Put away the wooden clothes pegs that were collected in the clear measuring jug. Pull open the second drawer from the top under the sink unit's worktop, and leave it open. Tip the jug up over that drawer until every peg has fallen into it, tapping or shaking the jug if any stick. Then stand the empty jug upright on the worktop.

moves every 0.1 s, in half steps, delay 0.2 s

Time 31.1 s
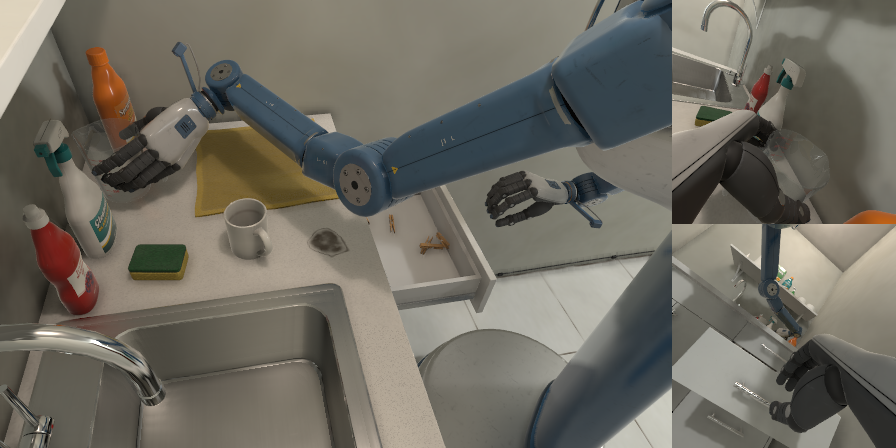C545 R619722484421560485441420489030t521541677i530592678m506592678r482593673l461595656e735619472 L386648451412547503504501600112t523500677i530366678m506367678r482370673l462373655e518619400

Lt499506500i500496500r500491500l500491496
Ll499491496
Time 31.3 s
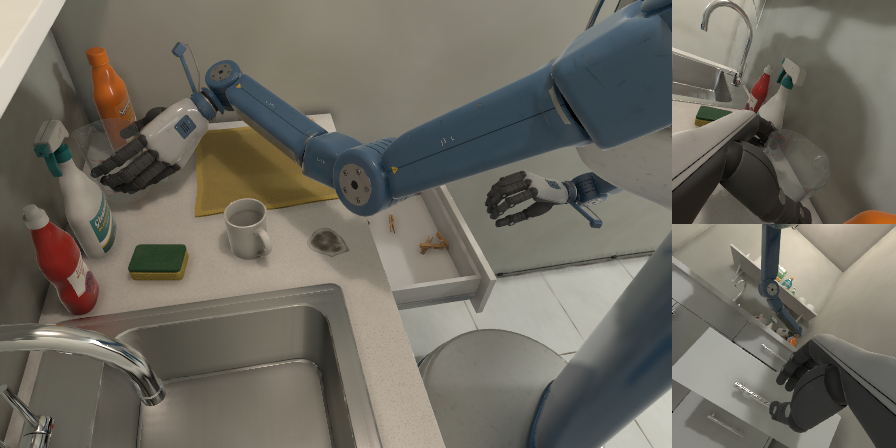C545 R619722484421560485441420489030t521541677i530592678m506592678r482593673l461595656e735619472 L386648451412547503504501600126t522507677i530359678m506361678r482362673l462368653e518619400

hold
L510496497
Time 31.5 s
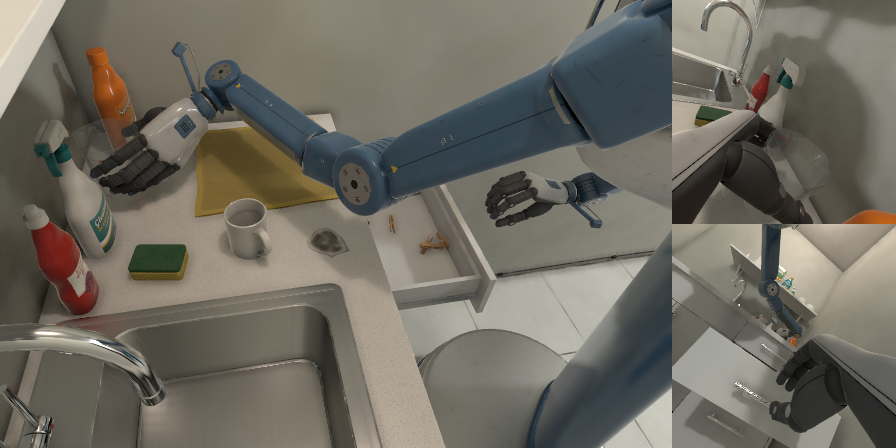C545 R619722484421560485441420489030t521541677i530592678m506592678r482593673l461595656e735619472 L386648451412547503504501600132t521511677i530358679m505357678r482357673l461361650e518618400

L521492500
L536486502
